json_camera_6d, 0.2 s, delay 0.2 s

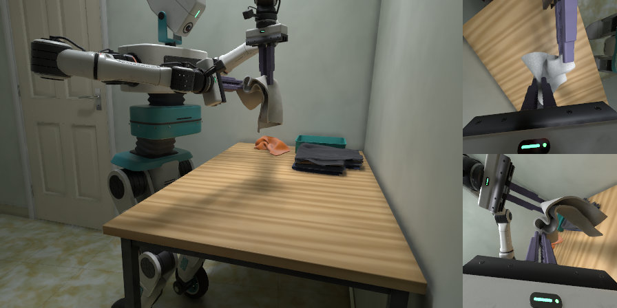R 26 -224 1003, 60 -12 79, 21 98 -2, 6. L 116 -237 1002, 4 98 18, -80 -7 59, 11. Base. Camera 1120, 2 -98 -22
{"right": {"position": [0.026, -0.224, 1.003], "rotation": [0.770, -0.181, -0.611, 0.213, 0.977, -0.020], "gripper": 0.006}, "left": {"position": [0.116, -0.237, 1.002], "rotation": [-0.595, 0.165, -0.787, -0.803, -0.075, 0.591], "gripper": 0.011}, "base": [0.000, 0.000, 0.000]}

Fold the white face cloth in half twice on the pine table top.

{"right": {"position": [0.026, -0.239, 1.000], "rotation": [0.786, -0.035, -0.618, 0.047, 0.999, 0.004], "gripper": 0.007}, "left": {"position": [0.117, -0.235, 1.002], "rotation": [-0.595, 0.163, -0.787, -0.802, -0.063, 0.594], "gripper": 0.007}, "base": [0.000, 0.000, 0.000]}
